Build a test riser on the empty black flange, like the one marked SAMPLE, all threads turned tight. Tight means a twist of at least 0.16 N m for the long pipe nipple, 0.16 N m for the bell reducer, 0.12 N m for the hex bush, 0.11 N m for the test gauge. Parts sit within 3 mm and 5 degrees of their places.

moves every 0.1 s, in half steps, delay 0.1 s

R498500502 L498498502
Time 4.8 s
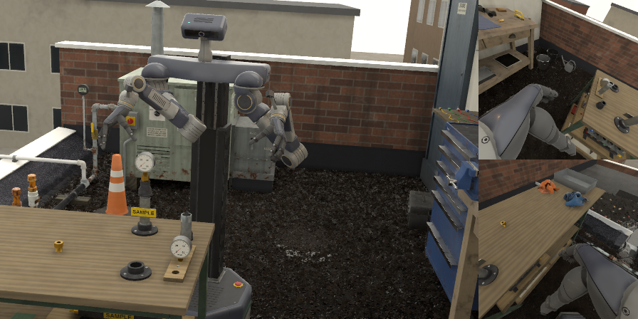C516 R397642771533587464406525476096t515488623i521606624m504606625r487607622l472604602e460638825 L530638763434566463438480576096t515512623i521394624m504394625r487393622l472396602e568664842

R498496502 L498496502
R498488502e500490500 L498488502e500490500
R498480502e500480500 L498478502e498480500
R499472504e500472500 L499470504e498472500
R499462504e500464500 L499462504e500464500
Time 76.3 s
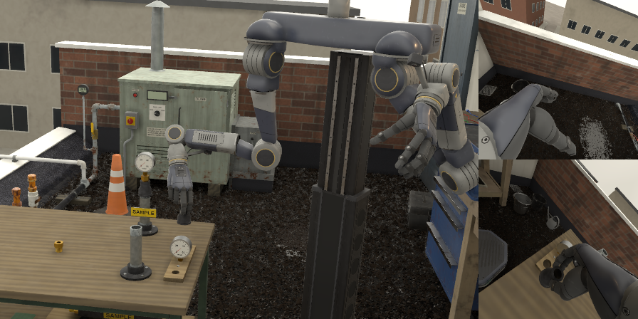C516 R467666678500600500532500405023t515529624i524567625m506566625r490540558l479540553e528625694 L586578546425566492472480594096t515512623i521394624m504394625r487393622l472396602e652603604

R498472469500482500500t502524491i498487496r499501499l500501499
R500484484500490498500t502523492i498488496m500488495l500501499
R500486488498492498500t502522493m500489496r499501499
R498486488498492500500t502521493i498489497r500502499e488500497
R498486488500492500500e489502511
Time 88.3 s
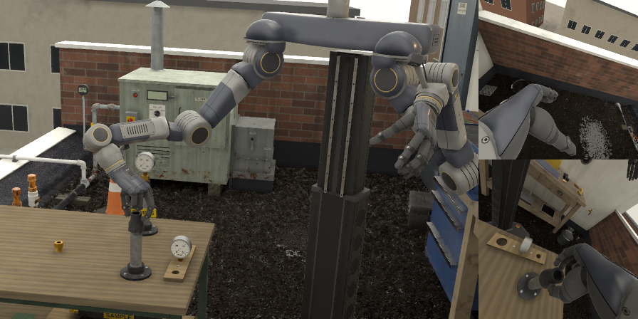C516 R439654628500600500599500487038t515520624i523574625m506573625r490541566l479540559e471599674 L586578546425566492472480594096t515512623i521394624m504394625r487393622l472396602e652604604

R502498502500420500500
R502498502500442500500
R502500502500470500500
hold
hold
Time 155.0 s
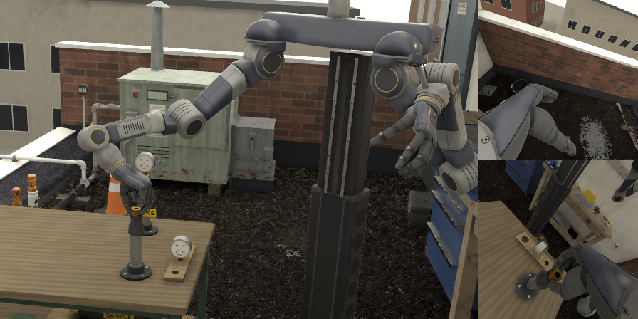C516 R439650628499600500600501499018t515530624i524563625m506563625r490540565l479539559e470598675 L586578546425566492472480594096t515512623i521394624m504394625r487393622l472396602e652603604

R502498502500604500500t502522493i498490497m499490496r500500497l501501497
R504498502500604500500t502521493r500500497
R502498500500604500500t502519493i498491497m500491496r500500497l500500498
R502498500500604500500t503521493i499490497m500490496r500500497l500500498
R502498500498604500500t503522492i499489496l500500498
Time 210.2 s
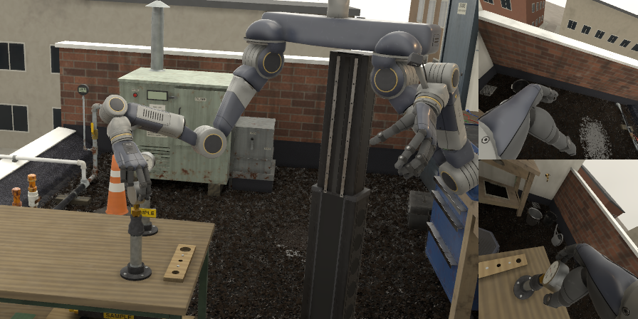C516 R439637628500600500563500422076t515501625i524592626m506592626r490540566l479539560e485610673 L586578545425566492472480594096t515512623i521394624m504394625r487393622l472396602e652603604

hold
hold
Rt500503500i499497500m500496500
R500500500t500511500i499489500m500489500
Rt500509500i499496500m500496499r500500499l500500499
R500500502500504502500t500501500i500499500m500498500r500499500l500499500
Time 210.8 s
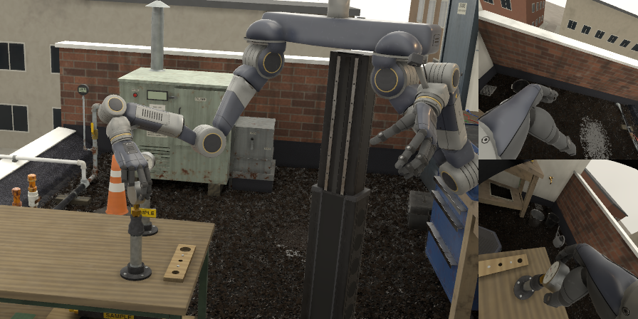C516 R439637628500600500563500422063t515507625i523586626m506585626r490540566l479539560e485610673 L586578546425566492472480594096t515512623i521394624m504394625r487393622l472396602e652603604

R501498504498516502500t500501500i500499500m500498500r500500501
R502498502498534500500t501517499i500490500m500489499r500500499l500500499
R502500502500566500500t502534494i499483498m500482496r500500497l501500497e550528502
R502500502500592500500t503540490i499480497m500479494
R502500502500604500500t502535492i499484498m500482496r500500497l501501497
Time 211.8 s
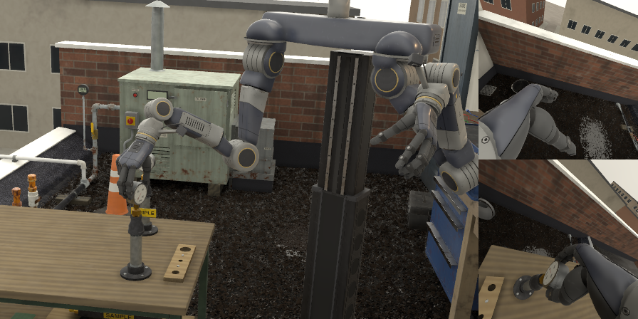C516 R439637628500600500435500424057t515511625i524583626m506584626r490540560l479540554e514623681 L587578545425566492472480594096t515512623i521394624m504394625r487393622l472396602e652603604

R502500502500606500500t501507500i500496500m500494499l500501498
R502500502500606500500t500509500i500495500m500493499
R500500502500608500500t500514499i500493500m500491499r500501499l500501499
R500502502500608500500t500519498i499491499m499488498l500501499
R502500502500608498500t501521497i499490499m499488498
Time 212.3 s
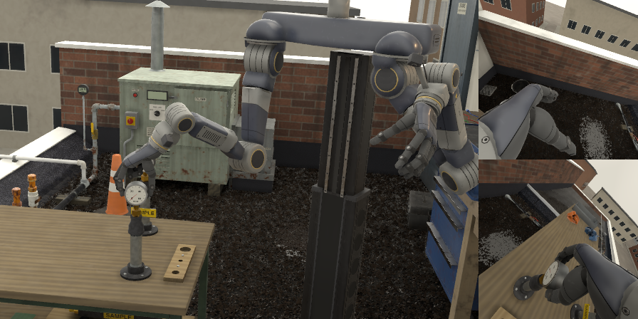C516 R439637628500600499401500514058t515510625i524583626m507583626r490541557l478541552e514621673 L586578546425566492472480594096t515512623i521394624m504394625r487393622l472396602e652603604

R502500502500604498500r499501499
R502500502500582500500t501519497
R502500502500558500500t501517498i499492499m500489498r500501499
R501500504500530500500t501515498m500490498r500501499
R501498504500510500500t500514499i500493500m500491499
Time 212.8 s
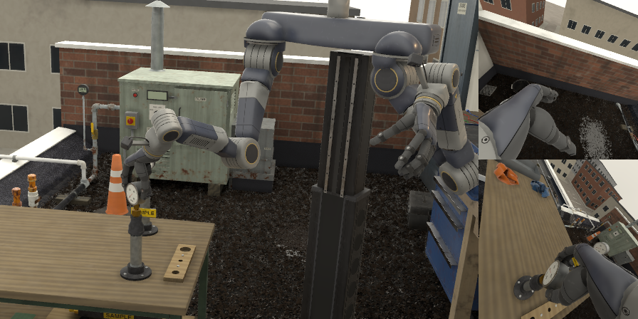C516 R439637628500600500438500578057t516511624i523583625m506583626r490542556l478541551e509613658 L586578545425566492472480594096t515512623i521394624m504394625r487393622l472396602e652603604

Rt500513499
Ri500494500
Rt499510500i499495500m500494499
Rt500503500i500498500m500498500
R502500502500498500500t500499500i500501500m500501500
R502500502500494500500t500498500i500502500m500502500
R500500502500488500500t500497500i500503500m500503500
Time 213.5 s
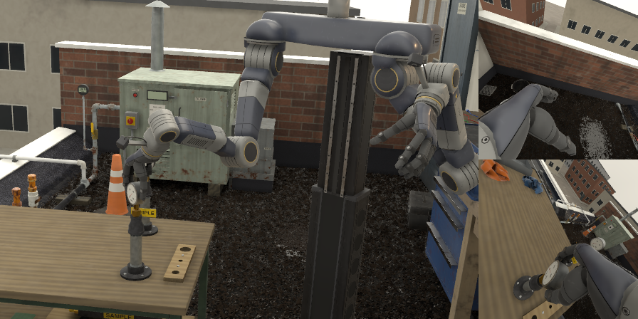C516 R439637628500600500438500578061t516509625i524585626m507585626r490543556l478541551e509613658 L587578546425566492472480594096t515512623i521394624m504394625r487393622l472396602e652603604

R500500502500474500500t500496500i500504500m500504500
R500500502500454500500t499493500i500507500m500506500r500500503l500500503
R500500502498428500500i500505500r500499504l500499503
R499498504498406500500t499497500r500498507l501498506
R501498506500398500500r500499504
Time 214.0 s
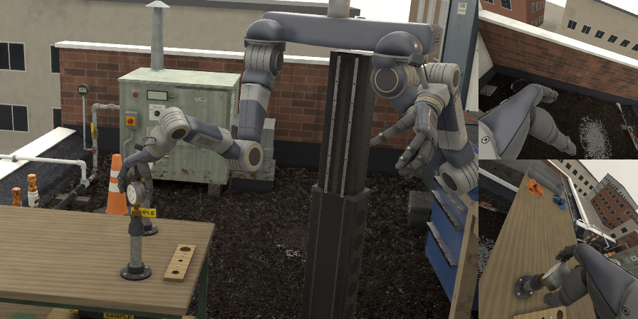C516 R439637627500600500406500534075t515502625i524592626m507591626r490541560l478540555e513620670 L587578545425566492472480594096t515512623i521394624m504394625r487393622l472396602e652603604

R499500506500396502500r500501503l500500503
R500500502500396502500r500500502l500500502
R500500502500396500500r500500502l500500502
R498500502500396500500
R498498504500396500500r500499501
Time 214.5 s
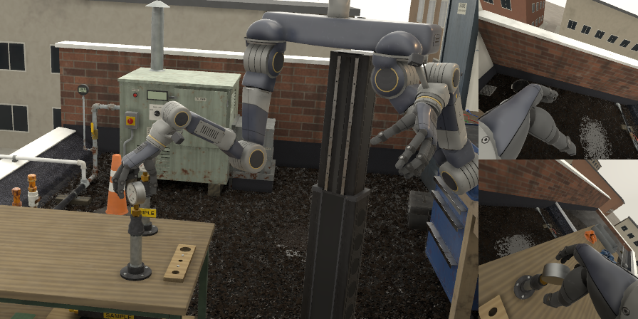C516 R439637628500600500419500441075t515502625i524592626m507592626r490541565l478539559e515623682 L587578546425566492472480594096t515512623i521394624m504394625r487393622l472396602e652603604

R499498504500394500500r500499501
R499500504498394500500
R500500502498394500500r500500501
R500498502500394500500
R500498502500396500500
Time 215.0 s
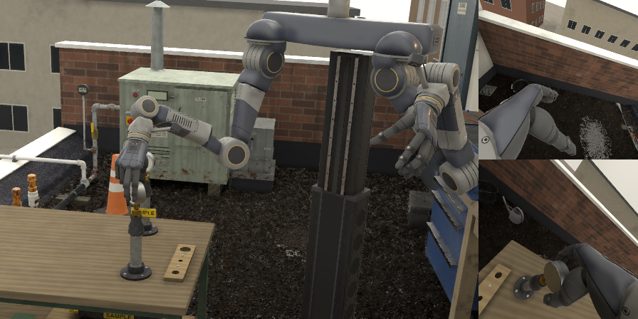C516 R439637628500600500506500400075t515502625i524592626m507592626r490540566l478539559e499618676 L586578546425566492472480594096t515512623i521394624m504394625r487393622l472396602e652603604

R500498502500400500500
R499498504500418500500
R501498504498442500500
R502498502498470500500
R502498502
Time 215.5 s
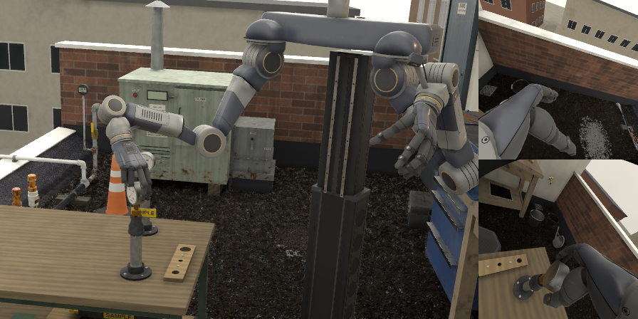C516 R439637628500600499566499425075t515502625i524592626m507592626r490541566l478539559e484609673 L586578546425566492472480594096t515512623i521394624m504394625r487393622l472396602e652603604

hold
hold
Rt500503500i500497500m500496500
Rt500511500i500490500m500490500
Rt500507500i500495500m500494500
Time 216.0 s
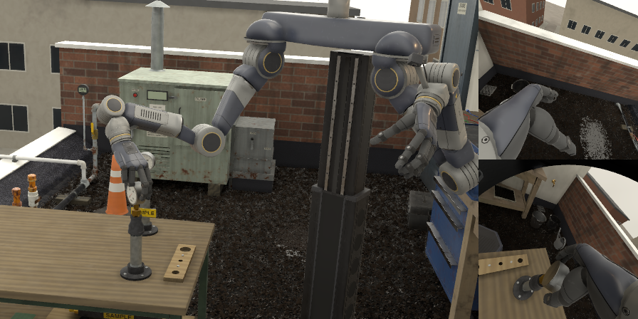C516 R439637628500600499566499425068t515505625i524588626m507588626r490541566l478539559e484609673 L586578546425566492472480594096t515512623i521394624m504394625r487393622l472396602e652603604

R502500502500504502500t500510500i499497500m500496499r500500499
R502500502500516502500t501523497i499490499m500490497r500500497l501500498
R502498502500534500500t503537492i499482498m499482496
R502498502500566500500t503538491i499481498m499481496r500500497l501500497e548528502
R502498500500594500500t503536491i499480497m499480495r500500497
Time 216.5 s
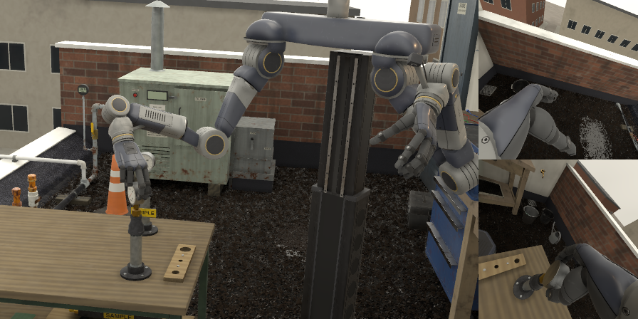C516 R439637628499600500542500409057t515512625i524584625m506583625r490540563l479540557e491614673 L586578546425566492472480594096t515512623i521394624m504394625r487393622l472396602e652603604

R502498500500606500500t502530494i499484498m500484497l500500498
R502498502498608500500t502524496i499487499m500487498r500500497l500500498
R502498502498608500500t501518498i499491500m500490499l500501498
R502500502498608500500t501513499i499493500m499493500r500500497l500501498
R500500502498606500500t501509499i500495500m499494499r500501497l500501498
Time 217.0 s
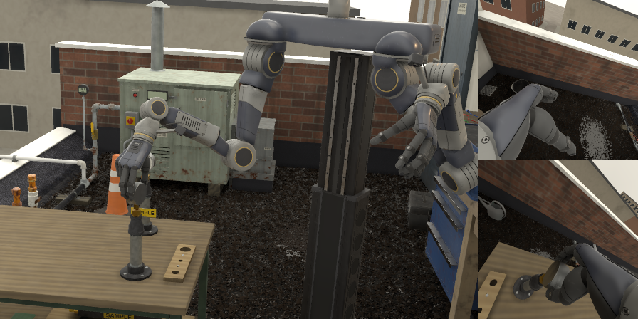C516 R439637628500600500445500417058t515511625i524584626m507584625r490540559l479540554e512622681 L587578545425566492472480594096t515512623i521394624m504394625r487393622l472396602e652603604

R500500502500606500500t501507499m499495499l500501498
R502500502500608500500t501511499i500494500m500493499l500501498
R502500502500610500500t501516498i499492499m500491498r499501499
R500500502500608500500t502519498i499490499m500489498
R500498502500608500500r500501499
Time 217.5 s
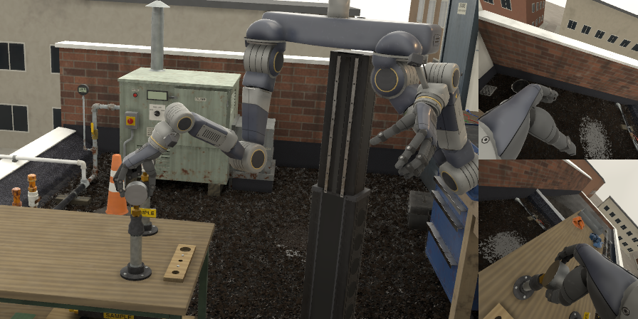C516 R439637628500600500400500502058t515511624i524584625m507583625r490542557l478542551e515622676 L586578545425566492472480594096t515512623i521394624m504394625r487393622l472396602e652603604

R500498502498610500500i499491500m499490499r500502499
R500498502500606500500t501517498i499492500m499491499
R502498502500584500500
R502498502500558500500t501516499m500492499
R501498504500532500500
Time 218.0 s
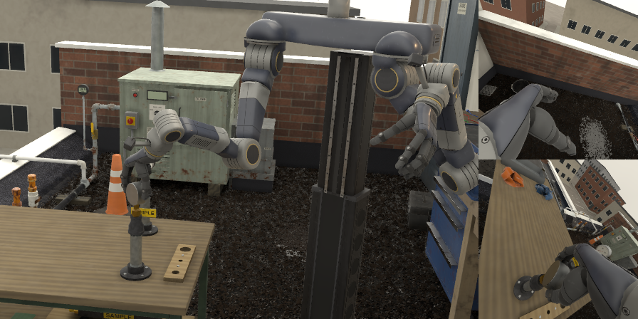C516 R439637628499600500435499576058t515511624i523584626m506583625r490543556l478542551e510614659 L586578545425566492472480594096t515512623i521394624m504394625r487393622l472396602e652603604

hold
Rt501516498i500492499
Rt501518498i500491499m500491498
R500498502m500490498
hold
Rt500509500i500496500m500495500
Rt500501500i500501500m500500501
R500498502500496500500t500499500i500502500m500502500
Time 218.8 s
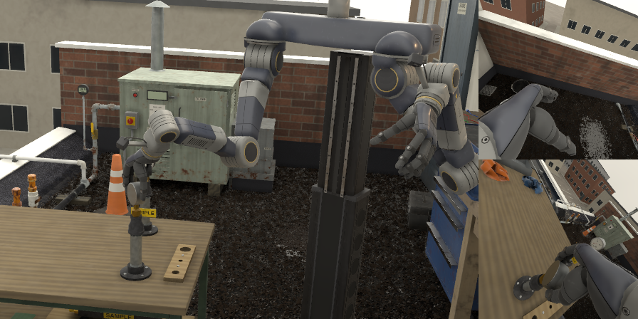C516 R439637628499600500439499579059t516510625i524585625m507584626r490543556l478542551e509613658 L587578546425566492472480594096t515512623i521394624m504394625r487393622l472396602e652603604

R500500502500492500500t500498500i500503500m500503500
R500500502500482500500t500496500i500503500m500504499
R501500504500466500500t500492500i500507500m500507500r500499502l500499501
R501500504500442500500i500505500r500498505l501497503
R499500504500416500500t499496500r500499504l501498505
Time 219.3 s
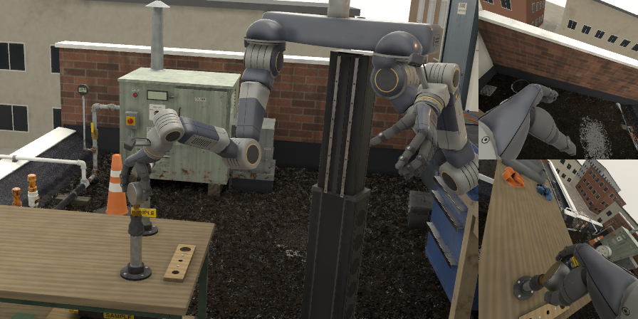C516 R439637627499600500419499559074t516503625i524592626m507591626r490542558l478540552e512617664 L586578545425566492472480594096t515512623i521394624m504394625r487393622l472396602e652603604

R499500504500402500500r500498506l500499503
R501498504500398500500r500499505l500500502
R499498504500396500500r500499504l500500502
R500500502500396500500
R500500502500396500500r500500502
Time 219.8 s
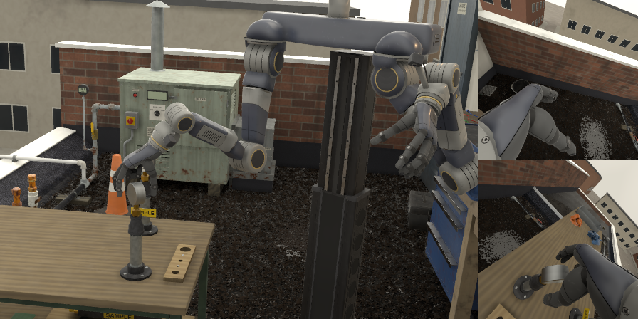C516 R439637628500600500405500468076t515501625i524592626m507592626r490540565l478539557e516623681 L587578546425566492472480594096t515512623i521394624m504394625r487393622l472396602e652603604

R499500504500398500500l501500502
R499500504500398500500
R498500504500396500500
R498498502498396500500l500500501
R500498502498396500500
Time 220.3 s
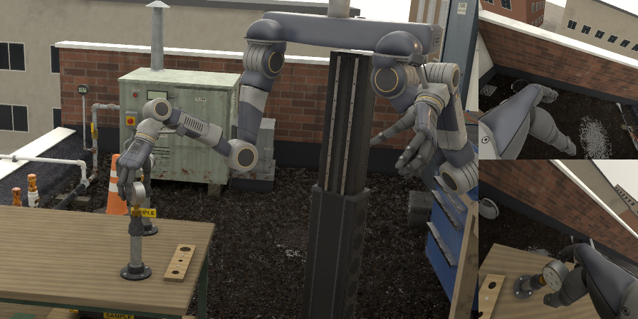C516 R439637628500600500474500404076t515501625i524592626m507592626r490540566l479539559e506621678 L587578546425566492472480594096t515512623i521394624m504394625r487393622l472396602e652603604

R500498502500396500500
R500498502500396500500
R501498504500408500500
R501498504500430500500
R501500504500456500500
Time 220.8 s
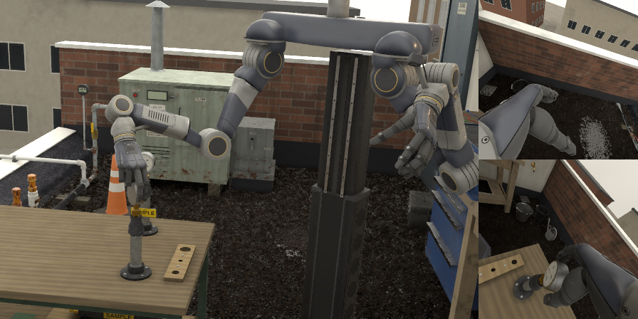C516 R439637628500600500557500418076t515501625i524592626m507592626r490540566l479539559e487611673 L586578545425566492472480594096t515512623i521394624m504394625r487393622l472396602e652603604

R502500502500482500500
R502498502
hold
hold
Rt500507500i500492500m500492500
Rt500510500i500489500m500489500
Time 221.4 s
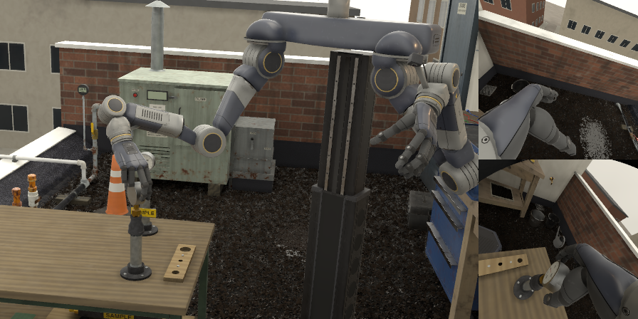C516 R439637628500600500563500423075t515502625i524592626m507592626r490540566l479539559e485610673 L586578546425566492472480594096t515512623i521394624m504394625r487393622l472396602e652603604

Rt500510500i500489500m500488500
R502500502500504500500t500508500i500501500m500495500
R500500502500518500500t500505500i499497500m500497499r500500499
R499500504500534500500t502521497i499489499m499489497r500500497l500500498e527516497
R502500502500562500500t503536492i498480497m499481494l501500497
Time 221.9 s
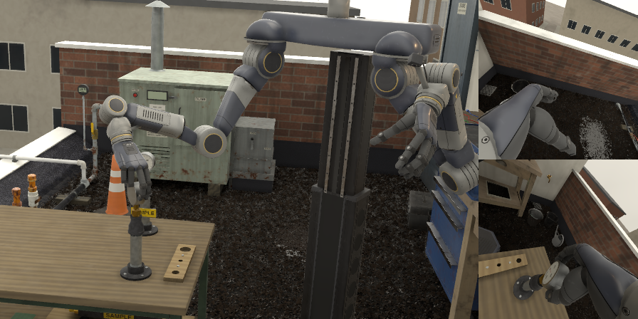C516 R439637628500600500556500417059t515510625i524585626m507584626r490540566l479539559e488612673 L586578545425566492472480594096t515512623i521394624m504394625r487393622l472396602e652603604

R502500502500588500500t503539490i499479497m499479494r500500497
R502498502500600502500t503541489i499477496m499477494r500500497l501501497
R502498502498602502500t503538491i499478497m499478495r500500497
R502500502498600500500t502535492i498480497m499480495r500500497l500500498
R500500502498600500500t502530494i498483498m499483496r500500497l500500498
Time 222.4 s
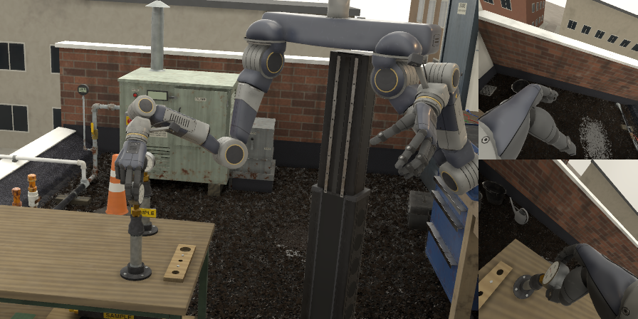C516 R439637628499600501474500403056t515511625i524583625m506582625r490540561l479540555e508621678 L587578546425566492472480594096t515512623i521394624m504394625r487393622l472396602e652603604

R499500504498602500500t502524496i499486499m500486497l500500498
R501500504498602500500t502520497i499488499m500488497r500501497l500501498
R502500502498600500500t501517498i500489499m500489498
R502500502500600500500t501516498l500501499
R502500502500602500500t501520498i499488499m499487498r499501499l500501499
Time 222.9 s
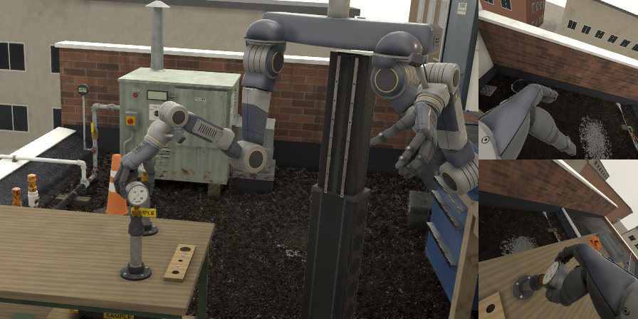C516 R439637628500600500406500465057t515510624i524583625m507582626r490541557l479541552e516623680 L586578545425566492472480594096t515512623i521394624m504394625r487393622l472396602e652603604

R502500502500600500500t502525497i498486499m499485497
R502498502500582500500t504527496i498485499m499484497r500501499
R501498504500558500500i498486498m499484496r500502499
R503498506500534500500t513527496m498482495
Rt518525497i498489498m497483496
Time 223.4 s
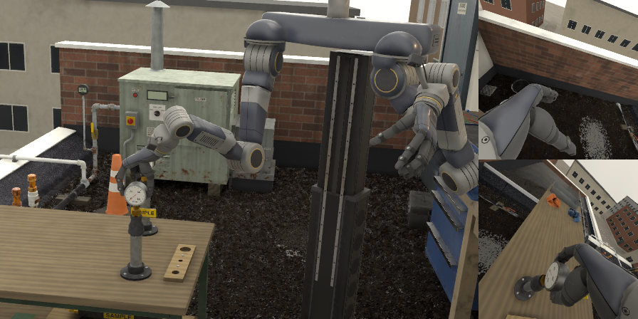C516 R439637627499600500406499534055t504512623i525580625m509584626r490543556l478541551e514620670 L586578545425566492472480594096t515512623i521394624m504394625r487393622l472396602e652603604

Rt521523498i498490499
Rt522523497i497491499m495484496
Rt518523497i497489499m498487497
Rt507511499i498492499m500501500
Rt497499500i499497500m501507502
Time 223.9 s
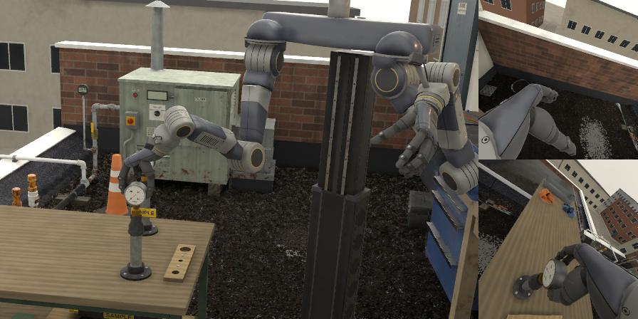C516 R440637628499600500407499537049t513513624i526584625m505571623r490543556l478541551e514620670 L587578546425566491472480594096t515512623i521394624m504394625r487393622l472396602e652603604

Rt496497500i500499500m501509502
Rt497496500i499500500m501509502
R498488502t499496500i500502500m501507501
R500462502t501493500i500506500m501510500r500499502l500499501
R503438508498500504500t504486500i499514500m501519499r500498503l500499503
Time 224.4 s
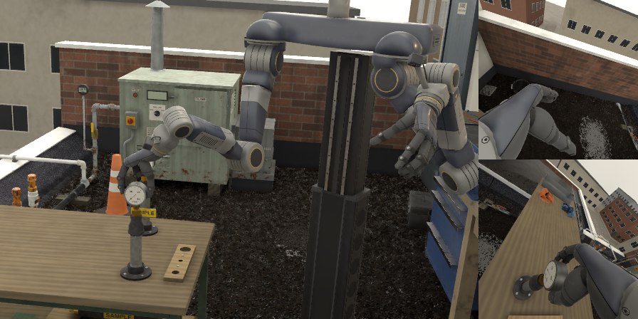C516 R439635628499600500407499538061t508508624i525585625m506582626r490543556l478541551e513619668 L586578545425566492472480594096t515512623i521394624m504394625r487393622l472396602e652603604

R505428525495500511500t505482499i499518499m501523499r500498507
R507436543492500519500t504487499m500515500r500500504l501499505
R511462558491500527500t503494499i499506499r500500502
R512482562488500531500i499501500r500500502l500500503
R512488564486500532500l500500502
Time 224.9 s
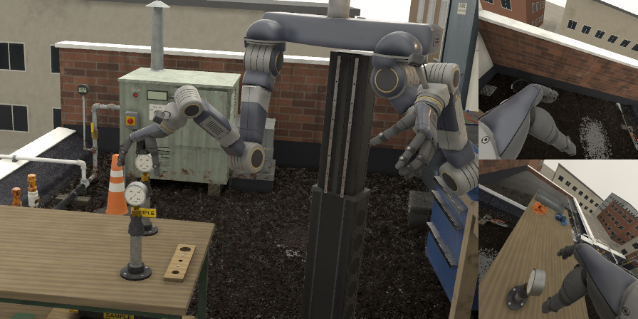C516 R440620637482598493409486538096t514490623i524604625m506605625r490542562l479540557e517623678 L587578545425566492472480594096t515512623i521394624m504394625r487393622l472396602e652603604

R510490564486500532500r500500502l500499502
R510490562488500531500r500500502l500500501
R511490560488500531500l501500501
R512492562488500533500r500499501
R511492560486500532500r500499501
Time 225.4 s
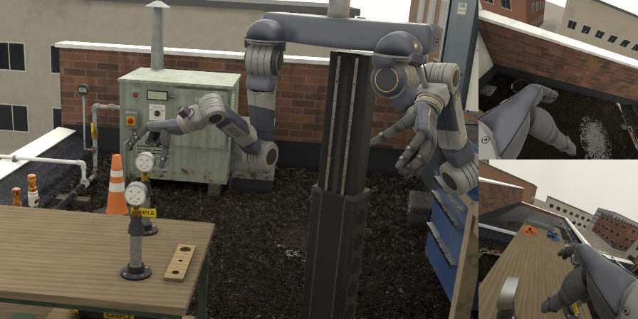C516 R442617653454587482416464541096t515490623i524604625m506605625r490541565l479539559e530624708 L587578545425566492472480594096t515512623i521394624m504394625r487393622l472396602e652603604

R510494552486500532500
R507496539488500529500
R505498523491500521500
R503500510495500511500
R499502504
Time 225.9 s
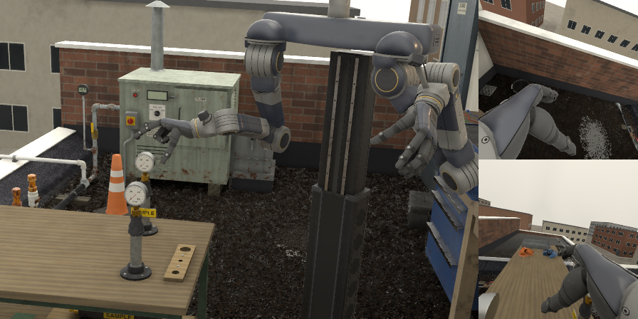C516 R444615663434570473427449545096t515490623i524604625m506605625r490540566l479539559e538617728 L587578546425566492472480594096t515512623i521394624m504394625r487393622l472396602e652603604

hold
hold
hold
hold
hold
R499498504
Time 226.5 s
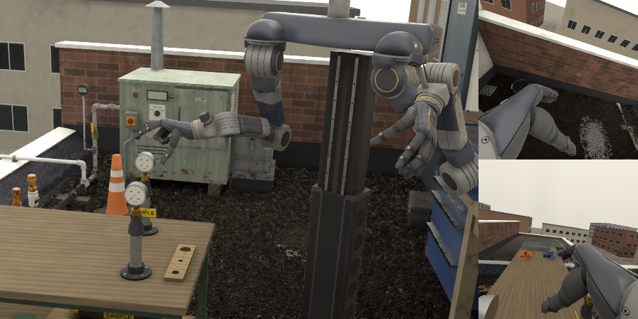C516 R444615663434570473427449546096t515490623i524604625m506605625r490540566l479539559e538617728 L587578546425566492472480594096t515512623i521394624m504394625r487393622l472396602e652603604

R499498504500500502500
hold
hold
hold
hold
hold
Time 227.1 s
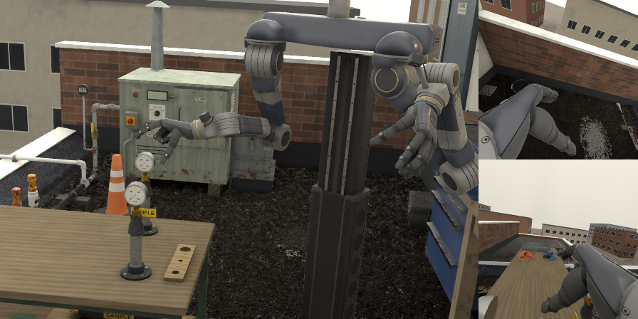C516 R443615663433569473428448546096t515490623i524604625m506605625r490540566l479539559e539616728 L587578546425566492472480594096t515512623i521394624m504394625r487393622l472396602e652603604

hold
hold
hold
hold
hold
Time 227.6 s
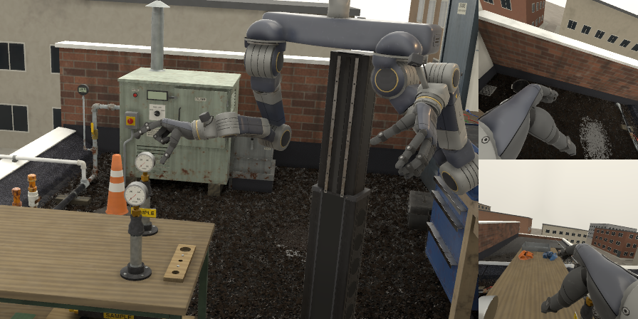C516 R443615663433569473428448546096t515490623i524604625m506605625r490540566l479539559e539616728 L586578546425566492472480594096t515512623i521394624m504394625r487393622l472396602e652603604

done
